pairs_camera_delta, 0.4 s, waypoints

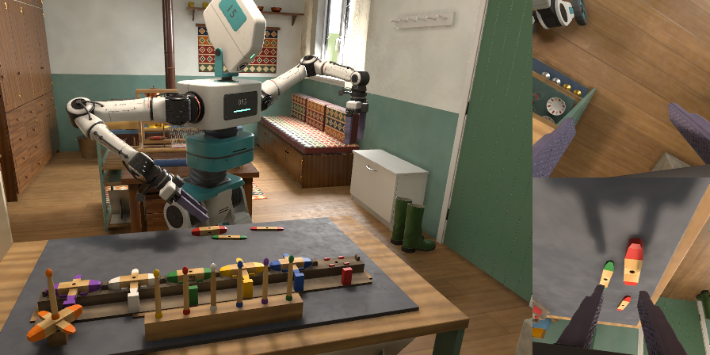R -210 125 1342, 69 64 35, -19 -31 93, 46. L 384 -168 1760, -3 95 31, 58 -23 78, 128. Base. Camera 630, 3 -95 -31

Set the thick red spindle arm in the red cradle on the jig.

R: position x=+10 y=+15 z=+21 rotation rx=+0.9 ry=-3.4 rz=-2.7 | L: position x=+0 y=+0 z=+0 | base forward=+0 left=+0 turn_left=+0.0
